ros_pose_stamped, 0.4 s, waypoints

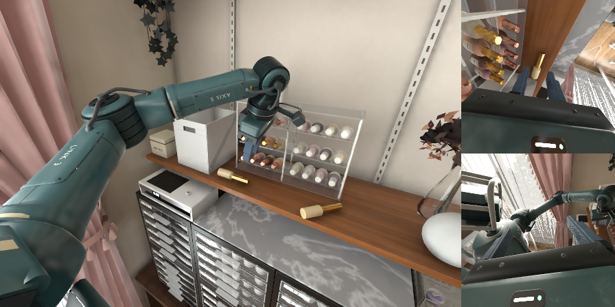R 333 -83 400, -37 91 -18, 93 38 -1, 110. L 554 282 119, 17 25 -95, -98 -5 -19, 35. Camera 106 50 372, 74 49 -46, 55 -83 0
right_pose: {position: {x: 0.3331, y: -0.0830, z: 0.3998}, orientation: {x: -0.431, y: -0.634, z: -0.354, w: 0.535}}
right_gripper: {position: 0.1100}
left_pose: {position: {x: 0.5540, y: 0.2821, z: 0.1192}, orientation: {x: -0.726, y: 0.671, z: 0.025, w: 0.152}}
left_gripper: {position: 0.0351}

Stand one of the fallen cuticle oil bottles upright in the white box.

right_pose: {position: {x: 0.3332, y: -0.0831, z: 0.3997}, orientation: {x: -0.431, y: -0.634, z: -0.354, w: 0.535}}
left_pose: {position: {x: 0.5631, y: 0.3076, z: 0.0380}, orientation: {x: -0.708, y: 0.670, z: 0.107, w: 0.196}}
